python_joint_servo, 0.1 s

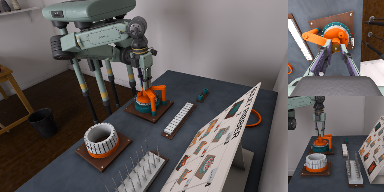R joints 103 110 -64 126 122 -98 131, 505 -181 135, 0 0 -100, -98 20 0, 23. Torso joints 578. Base. Camera 942 -689 516, -55 62 -55, 79 60 -11
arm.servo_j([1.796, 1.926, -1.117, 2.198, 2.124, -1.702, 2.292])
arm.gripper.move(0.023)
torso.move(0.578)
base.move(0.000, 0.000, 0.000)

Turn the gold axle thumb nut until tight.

arm.servo_j([1.788, 1.912, -1.115, 2.200, 2.115, -1.710, 2.074])
arm.gripper.move(0.009)
torso.move(0.580)
